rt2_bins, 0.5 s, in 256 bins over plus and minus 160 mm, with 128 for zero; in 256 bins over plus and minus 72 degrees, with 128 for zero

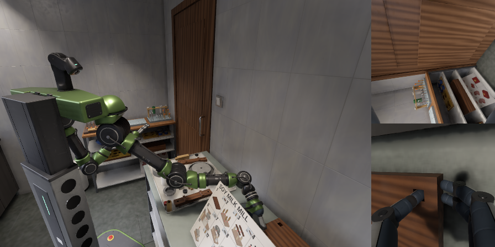R 264 -874 28, -34 -21 -92, 54 76 -37, 21, tips 0 -20 146, 12 19 147, -12 19 147. L 598 58 182, 90 -28 -33, -30 14 -94, 126, tips 0 103 127, 12 -102 129, -12 -102 129. Base. Camera -407 -867 805, 82 45 -36, 48 -88 -1

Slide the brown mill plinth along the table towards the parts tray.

0 128 128 128 128 128 128 251 128 148 118 128 112 121 128 112 121 128 128 128 128 128 128 0 128 128 128 128 128 128 128 128 128 128 128 128
